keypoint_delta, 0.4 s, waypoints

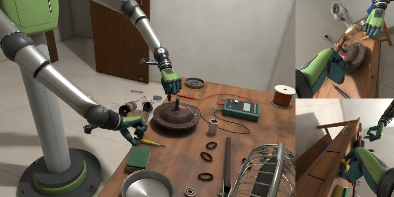R -14 597 703, 61 76 -23, 35 1 94, 5, tips 18 32 106, 18 62 108, 6 43 74, -10 40 66, -22 39 60. L 106 528 920, 12 94 -33, -28 35 89, 0, tips 21 -44 80, 18 -48 124, 6 -44 75, -10 -40 66, -22 -38 60. Camera 1318, 1 50 87, 100 -1 0

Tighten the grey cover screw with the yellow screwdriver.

R500501501502499503499499495t500500499i501497499m500500500r500500499l500500500 L500500500t500499501i500500501m500500500r500500500l500500500
